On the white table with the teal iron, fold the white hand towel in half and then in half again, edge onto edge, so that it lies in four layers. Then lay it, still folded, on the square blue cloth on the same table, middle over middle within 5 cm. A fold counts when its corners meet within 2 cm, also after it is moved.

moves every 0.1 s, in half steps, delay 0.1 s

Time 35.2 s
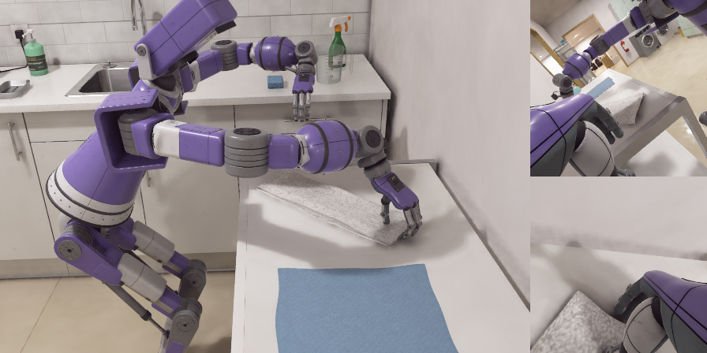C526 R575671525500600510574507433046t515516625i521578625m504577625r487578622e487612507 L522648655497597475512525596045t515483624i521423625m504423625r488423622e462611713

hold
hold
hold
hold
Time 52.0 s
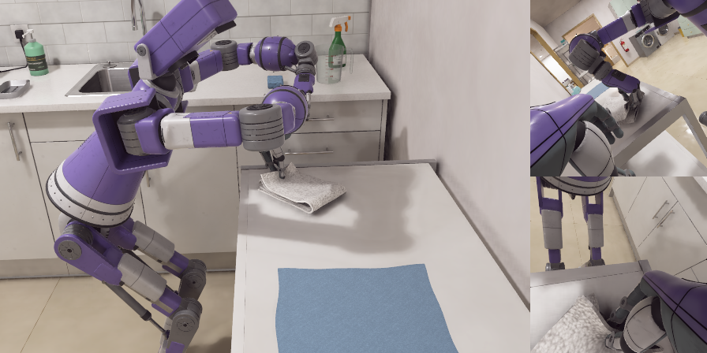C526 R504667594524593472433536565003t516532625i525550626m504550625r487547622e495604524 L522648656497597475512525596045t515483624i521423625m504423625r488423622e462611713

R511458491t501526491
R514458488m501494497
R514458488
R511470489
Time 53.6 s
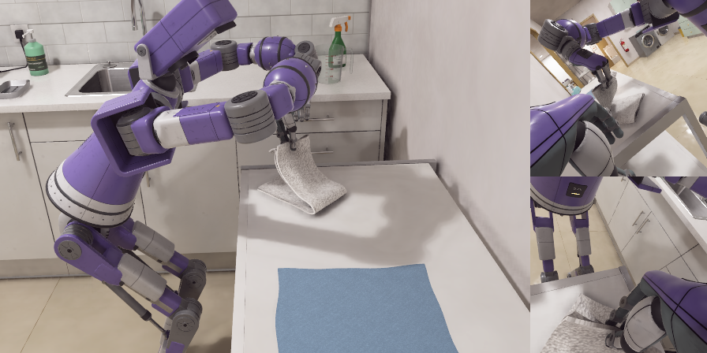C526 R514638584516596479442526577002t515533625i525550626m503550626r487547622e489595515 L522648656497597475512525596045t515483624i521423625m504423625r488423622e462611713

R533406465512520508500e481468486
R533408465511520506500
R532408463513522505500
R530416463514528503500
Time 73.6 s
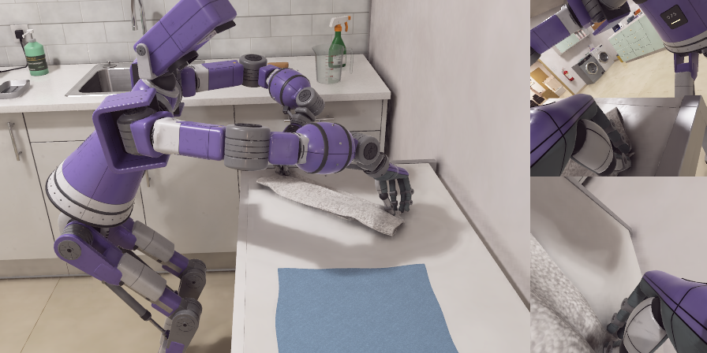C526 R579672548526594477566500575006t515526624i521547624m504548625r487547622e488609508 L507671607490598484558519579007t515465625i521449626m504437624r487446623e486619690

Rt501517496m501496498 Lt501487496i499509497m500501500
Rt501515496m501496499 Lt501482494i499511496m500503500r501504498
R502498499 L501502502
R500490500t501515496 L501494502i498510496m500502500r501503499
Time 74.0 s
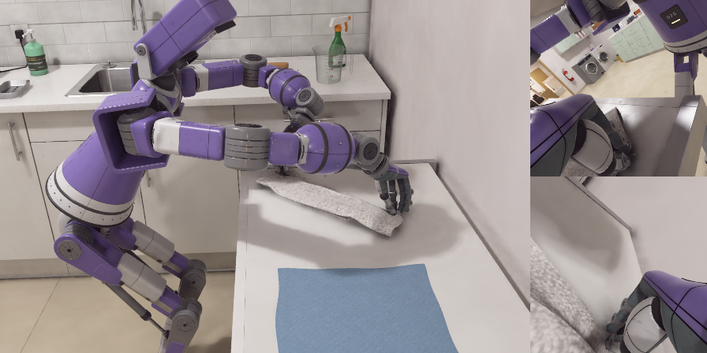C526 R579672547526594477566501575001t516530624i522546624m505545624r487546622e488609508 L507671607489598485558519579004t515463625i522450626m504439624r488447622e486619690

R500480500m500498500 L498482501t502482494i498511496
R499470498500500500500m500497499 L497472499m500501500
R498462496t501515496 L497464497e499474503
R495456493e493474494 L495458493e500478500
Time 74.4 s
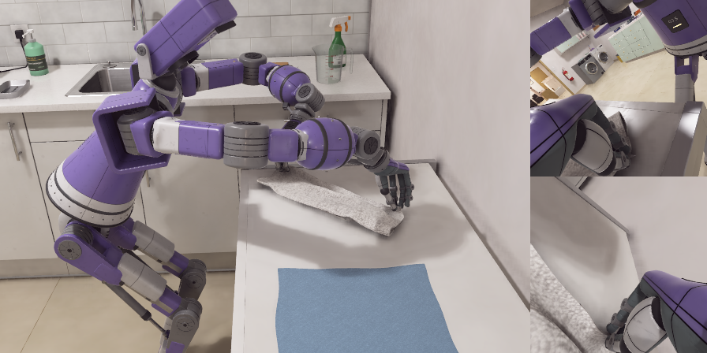C526 R579666547526594477566501575000t515530624i522546624m505544624r487546622e487607507 L506667607489598485558518579003t515463625i522450625m504440624r488448621e486616690

R492454492 L492454492m500501500e501474497
R492456492t501515496 L492456492
R494470496 L494468496
L498482496
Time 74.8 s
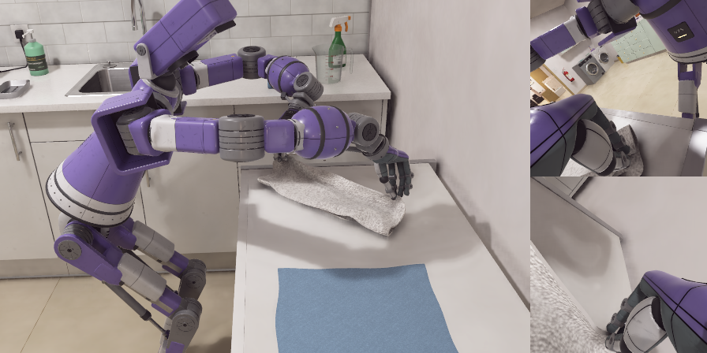C526 R577658546526594477566501575000t515531624i522546624m505545624r487546622e485603505 L505658606489598485558518579003t515463625i522450625m504441624r488449621e486611690

R500494500
L500500500
hold
hold
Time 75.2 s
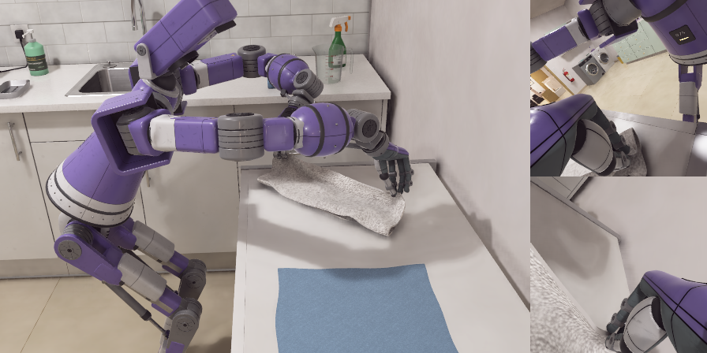C526 R577657546526594477566501575000t515531624i522546624m505545624r487546622e485602505 L505657606489598485558518579003t515463625i522450625m504441624r488449621e486611690

hold
R494484490 L498482494
R487462479 L492462486500502500500
R480438467500502500500 L488438477500506500500
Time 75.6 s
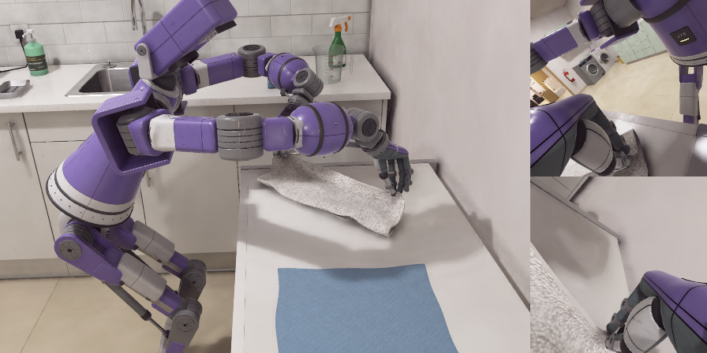C526 R576654544526594477566501575000t515531624i522546624m505545624r487546622e483601503 L504654604489598485558518579003t515463625i522450625m504441624r488449621e486609689

R477426460 L485426474500506500500
R475420456500502500500e468466475 L485420474500506500500
R473420457500502500500 L484418472500506500500
R473420457 L483420470500506500500
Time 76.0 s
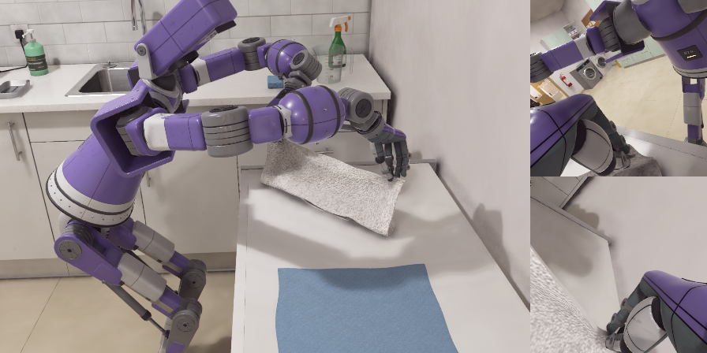C526 R571638535526594476567500574000t515531624i522546624m505545624r487546622e477595498 L501638599489598486562518576003t515463625i522450625m504441624r488449621e488602685

R473420457501504502500 L482422468500506500500t502482494
R475424456 L482424466500506500500
R476426458 L479426465
R475428456 L477426462500504500500
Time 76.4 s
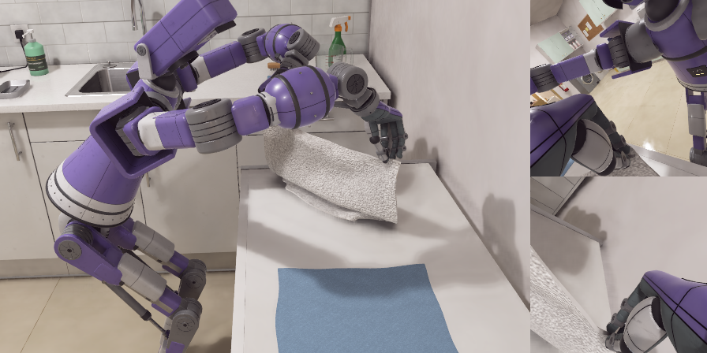C526 R566622526525594476568500573000t515531624i522546624m505545624r487546622e471591494 L497622592488598486565518574002t515463625i522450625m504441624r488449621e489594678

R474428459500502500500 L475430461501504502500
R476430458e489494494 L475430461500504500500e498456460
R475430456498502501500e492496497 L472430460500504500500e496454458
R473436455498502501500e494498496 L470434459498504501500e495458457
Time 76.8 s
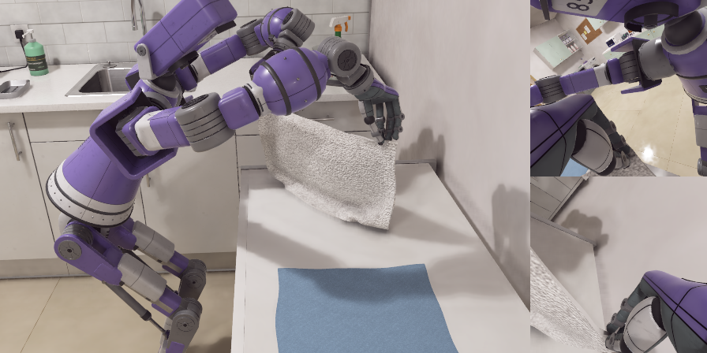C526 R560608518524594476569501573000t515531624i522546624m505545624r487546622e469590493 L492607584488598487567518572002t515463625i522450625m504441624r488449621e489585669

R471440456e491494495 L469440457498504501500
R470462459e489504489 L468462459
R469484463e484512483 L469484463500502500500
R486514482 L487514484
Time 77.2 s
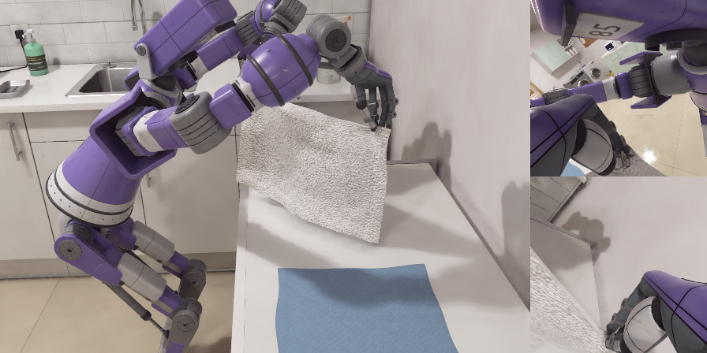C526 R554599509525594476569501572000t515531624i522546624m505545624r487546622e466590491 L485599576487598487568518571002t515463625i522450625m504441624r488449621e488579662

R509534507 L507534506
R533548532 L531548533
R545552546 L543550547
R547550550 L548550552
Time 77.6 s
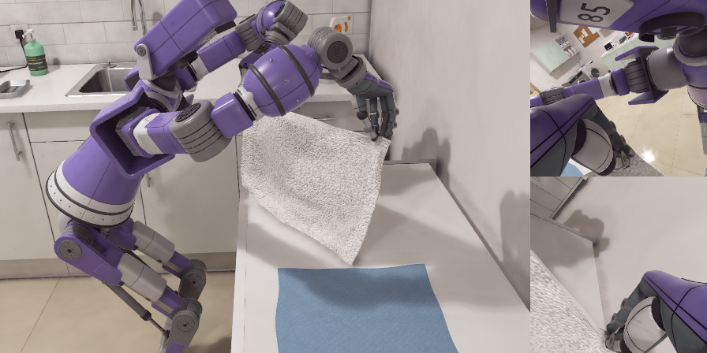C526 R559607514524594475569501572000t515531624i522546624m505545624r487546622e468593491 L490607580487598487568519571002t515463625i522450625m504441624r488449621e490584666

R548552552 L548552552
R549550549 L547552550
R549552551 L549552551
R549552549 L549550551
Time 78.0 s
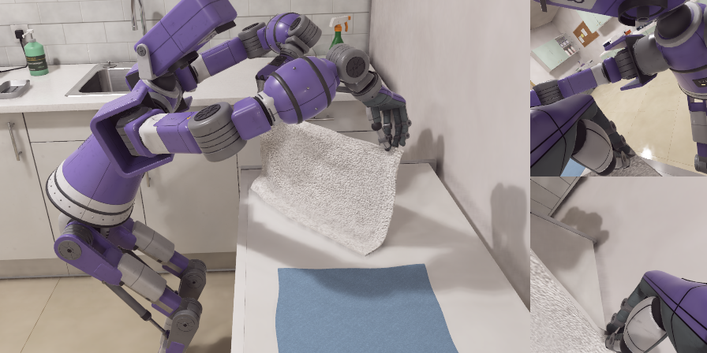C526 R569618524524594476569501572000t515531624i522546624m505545624r487546622e476596497 L500618590487598487568519571002t515463625i522450625m504441624r488449621e490592673

R547550550 L549550549
R549550549e536512539 L547552550
R549550549e537512543 L547550550
R549552549e537514547 L547548550
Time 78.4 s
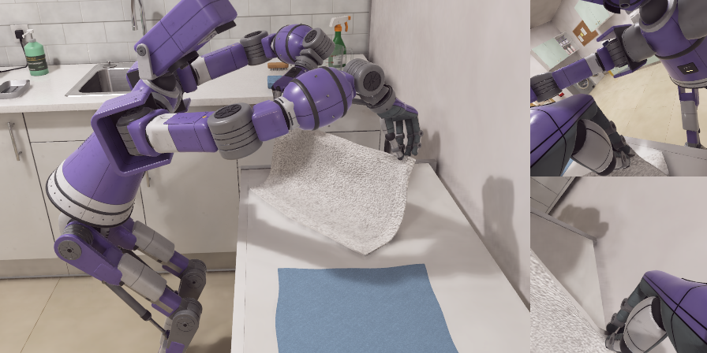C526 R578628534524594476569501572000t515531624i522546624m505545624r487546622e484599505 L510628601487598487568519571002t515463625i522450625m504441624r488449621e491598677

R549552551 L549550551
R549552549 L549552549
R546548548 L547550550
R547550550 L547550550
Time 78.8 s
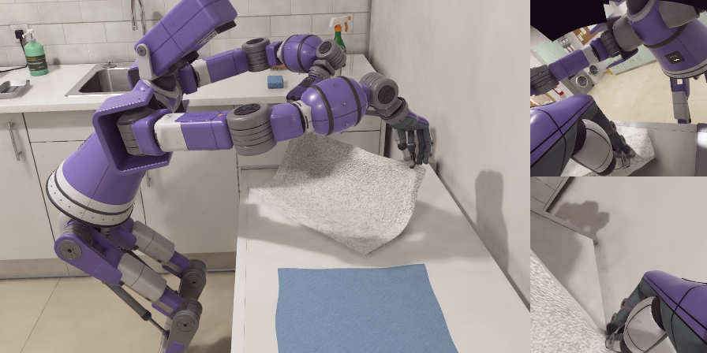C526 R588639545524594476569501572000t515531624i522546624m505545624r487546622e492603517 L520639611487598487568519570002t515463625i522450625m504441624r488449621e491604679

R546548548 L546550548
R539540540 L538540538
R526528526 L527528528
R514514514 L512514514
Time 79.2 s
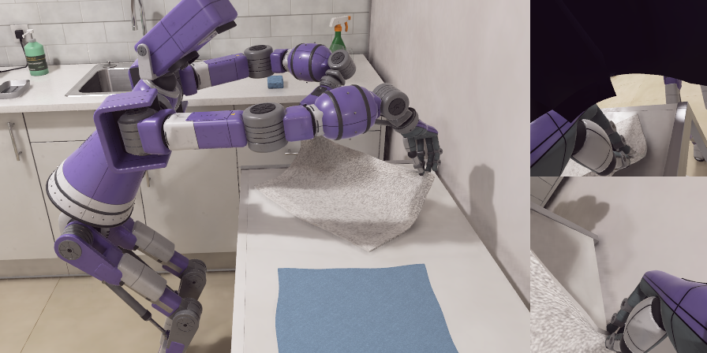C526 R596647553524594476569501572000t515531624i522546624m505545624r487546622e498608532 L528647619487598487568519570002t515463625i522450625m504441624r488449621e492609678

hold
hold
hold
hold
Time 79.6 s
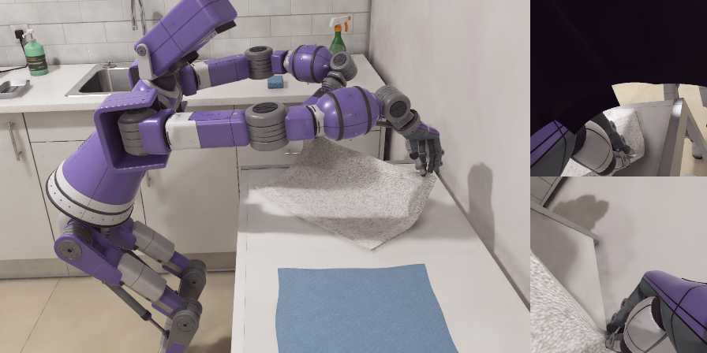C526 R597648553524594476569501572000t515531624i522546624m505545624r487546622e498608533 L528648620487598487568518571002t515463625i522450625m504441624r488449621e492609678

R500500500
R499500498
R486500488 L491502495
R471502477 L482506488
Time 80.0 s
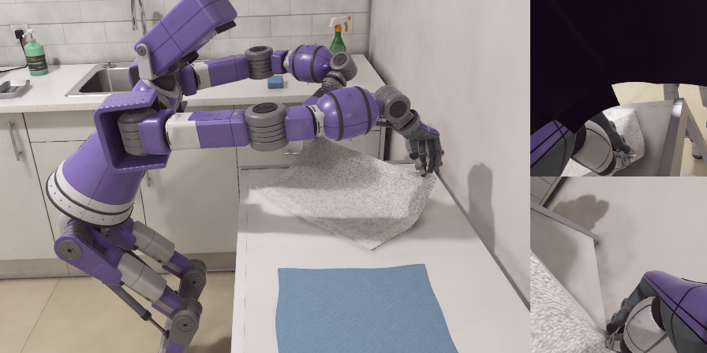C526 R596648553524594475569501572000t515531624i522546624m505545624r487546622e498608531 L528648619487598487569518570002t515463625i522450625m504441624r488449621e492609678

R452502464 L471510482
R440502456e458490399 L465512478
R436502451 L464512476
R434504452 L464514476
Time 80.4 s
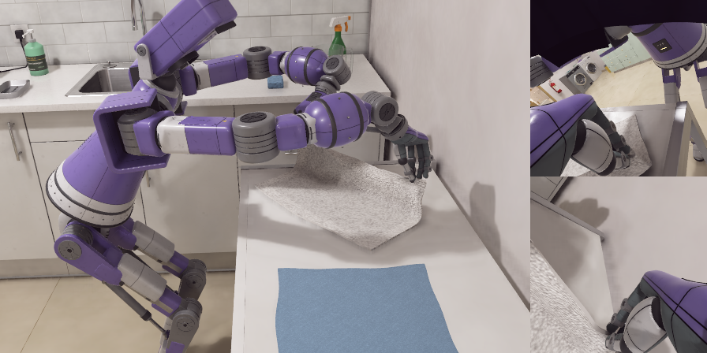C526 R585648545525594475569501572000t515531624i522546624m505545624r487546622e490607511 L521650615487598487569518571002t515463625i522450625m504441624r488449621e491610681

R434508452 L464514476
R436508451 L464516476
R441514453501504502500 L464518476500502500500
R448518459501508502500 L463520474500506500500
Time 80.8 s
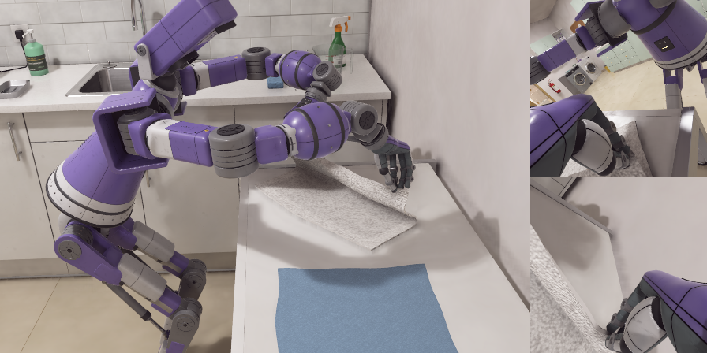C526 R572650535524594475570500571000t515531624i522546624m505545624r487546622e479608497 L514654610487598487569518570002t515463625i522450625m504441624r488448621e490612683

R454524463501510502500 L464522472500508500500e501502497
R457528464500510500500e458502461 L463524470498510501500
R459532465500510500500 L464524472498512501500t502482494
R461532469500510500500 L465524473500512500500
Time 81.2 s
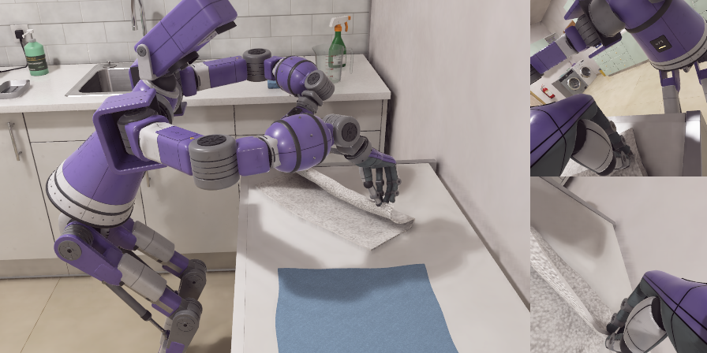C526 R563655528523594474575500566000t515531624i522546624m505545624r487546622e470609489 L506658604486598488574518565002t515463625i522450625m504441624r488448621e491613682

R465534473499508503500 L471524477500508500500
R474528478 L477520481500504500500
R479526481500502500500 L480520484
R480524482 L484518487
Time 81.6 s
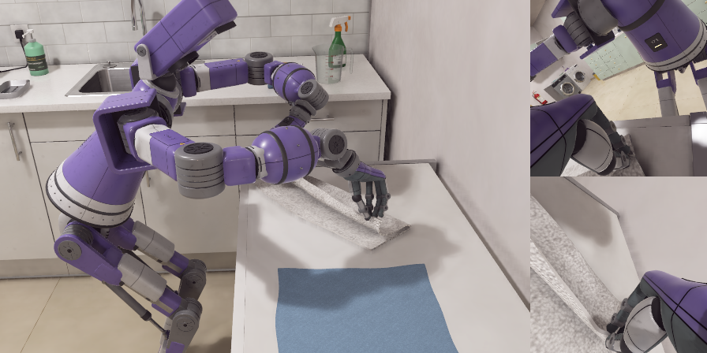C526 R557662523521594473577501563000t515531624i522546624m505545624r487546622e464612484 L501663600486598489576518562002t515463625i522450625m504441624r488448621e492615680

R480526482 L484518487
R483526485 L484518487
R483526485 L484518487
R484522487 L485518489
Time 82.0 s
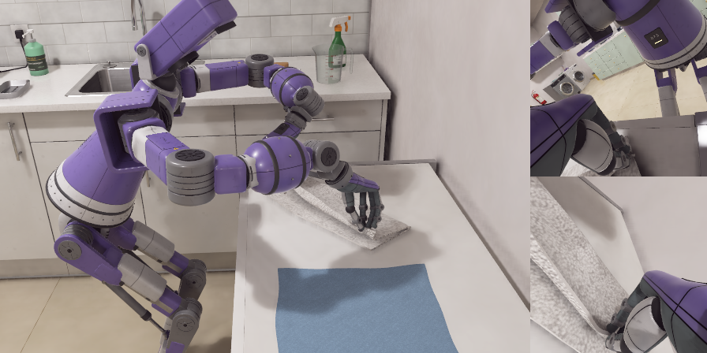C526 R553667520521594473578500563000t515531624i522546624m505545624r487546622e460614482 L498667597486598488576518562002t515463625i522450625m504441624r488448621e492617679

R489514489
L497504499
hold
hold
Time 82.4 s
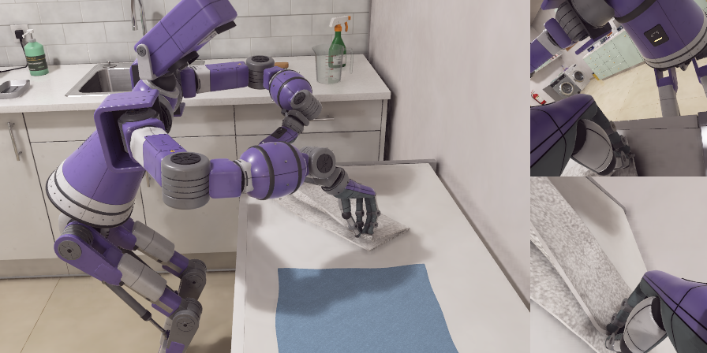C526 R552668518521594473578500563000t515531624i522546624m505545624r487546622e459614481 L497668596486598488576518562002t515463625i522450625m504441624r488448621e492617679

R497502503 L497500503
R494502507 L494500507
R494502507 L492500508
R493502505m500498499r500501500 L494500507
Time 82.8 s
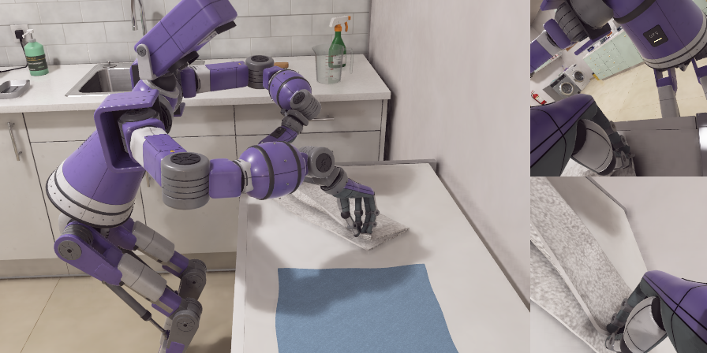C526 R551668519521594473577501563000t515531624i522546624m505545624r487546622e458614481 L496668597486598488576518562002t515463625i522450625m504441624r488448621e491617680

Rt501508497i499502500m499506500r499508501 L497502503t501491497i499502499m500496501r499495500
R496502500t500496500i501518503m499521502r499518501 L496500502t501508499i500486502m500488501r500488500
R497500497t500487500i500530502m500530501r499527501 L495500498t501519499i500475500m500485501r500477501
R494500496t500484501i500529500m500525501r500519499 L493500494t502520499i499474500m500486500r501482500
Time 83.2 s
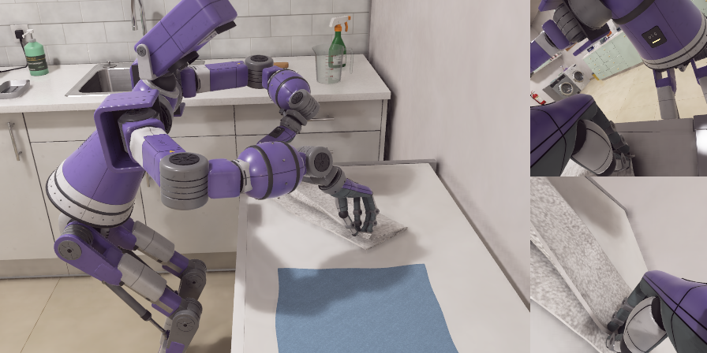C526 R550669519521594473578501563018t515528624i522559627m504562626r486563623e458615480 L495668598486598488576518562018t515469624i521441628m504431625r487437622e491617681

R492500492r502509499 L492500490t500516500i499482498m500492500r500489500
R487500490t500495500m500505500r501507499 L487500490t500506500i500492498r500494499
R484500487i500501500 L484500487
R480500484 L480500484
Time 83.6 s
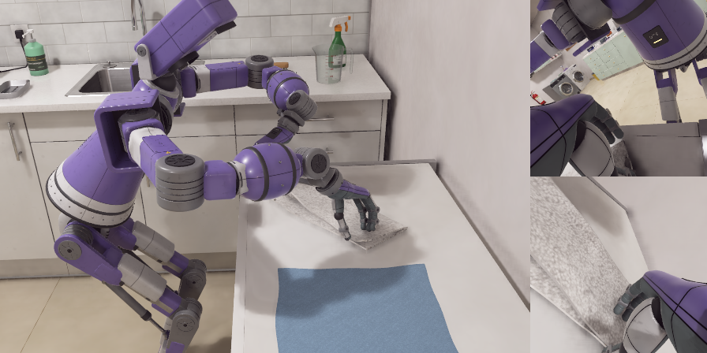C526 R548669517521594473578501563045t515516625i521577625m504576626r487576622e455615479 L492668596486598488576518562045t515484624i521423625m504423625r488424621e491617680

R477500481 L477500481
R476500478t500501500 L474500480
R474500479 L474498479
R473498477 L473498477
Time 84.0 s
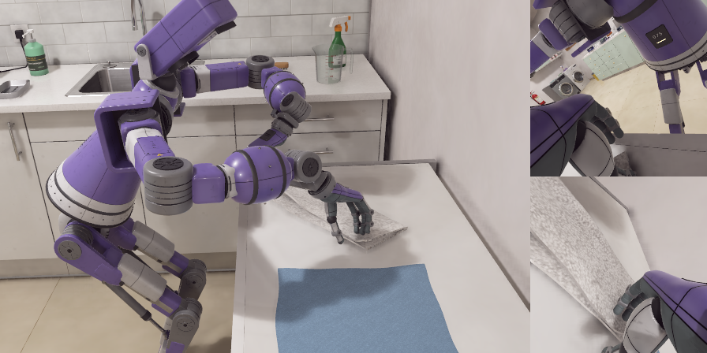C526 R543669513521594473578501563045t515517624i521577625m504577626r487578622e449615477 L487668592486598489576518562045t515484624i521423625m504423625r488423621e492617678

R474496480 L476496478
R477494481 L477494481
R480484484 L480484484
R487476490 L487476490
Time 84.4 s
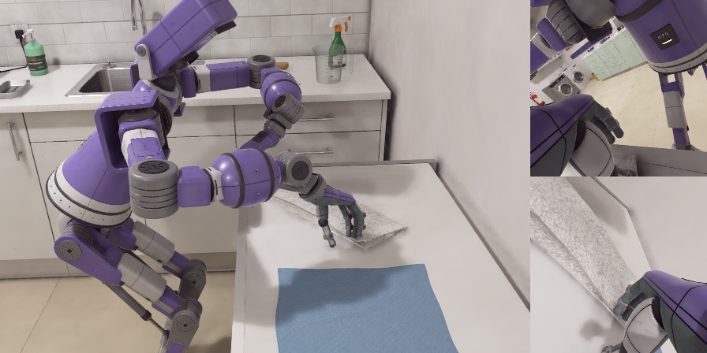C526 R538667509521594473577501563044t515517624i521577625m504577626r487578622e443615475 L483666588486598489576518562045t515483624i521423625m504423625r488423621e493616676

R496466495 L494466496
R500464500 L500464500
R503474501 L503476501
L503490501
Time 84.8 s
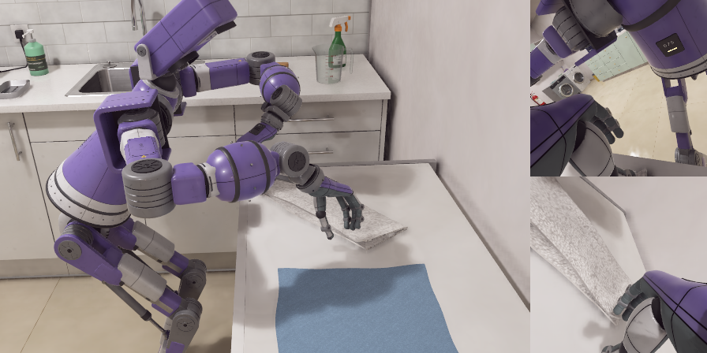C526 R537661509521594473577501563044t515517624i521577625m504577626r487578622e442614475 L482660587486598488576518562045t515483624i521423625m504423625r488423621e493613676

hold
L500500500
R501498502500502500500t500499500i500501500m500501500r500501500 L502500504
R505492502503510501500 L510488518500494500500
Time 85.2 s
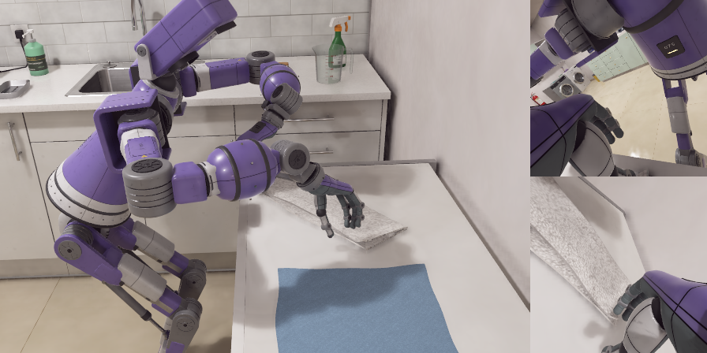C526 R537661509521594473578501563044t515517624i521577625m504577626r487578622e443614475 L482660587486598488576518562045t515483624i521423625m504423625r488423621e493613676

R513486505504518500500 L521474535498488501500
R521480509509530501500t500499500 L533460558498482501500
R527478513511538500500e530486509 L542452575499478503500
R529480512513546501500e537484511 L548454584499474503500
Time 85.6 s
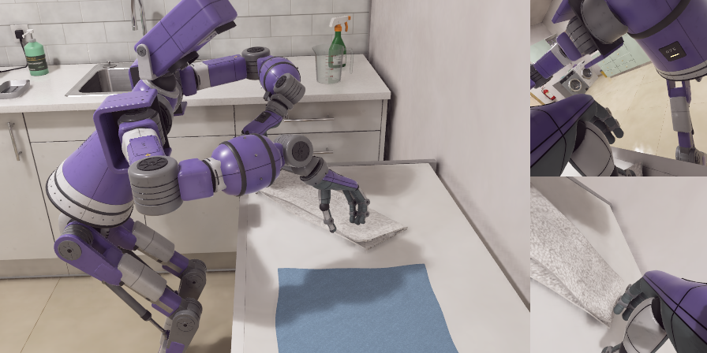C526 R541657511516596475588498547046t515516624i521577625m504577626r487578622e447613476 L488653598487598486568519570045t515483624i521423625m504423625r488423621e487610687

R531484513515550500500e540486513 L550466583498474501500
R531492513515552500500 L547480580498474501500
R533494512515554500500 L545486577498476501500
R533500512517554499500 L542494575499476503500
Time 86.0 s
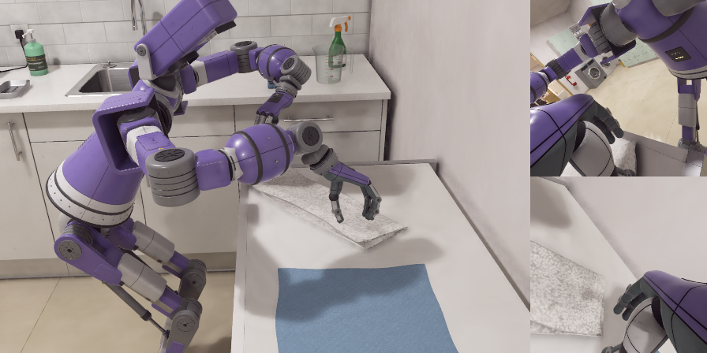C526 R547655513507598481599495512046t515516624i521577625m504577626r487578622e456611480 L498647614489598482554521581045t515483624i521423625m504423625r488423621e477609700

R533502512517554499500 L545500577499476503500
R531506513515554500500 L545502577498476501500
R532506515515554500500 L545504577498476501500e465498530
R533506512515556500500 L545502577498476501500e464500528
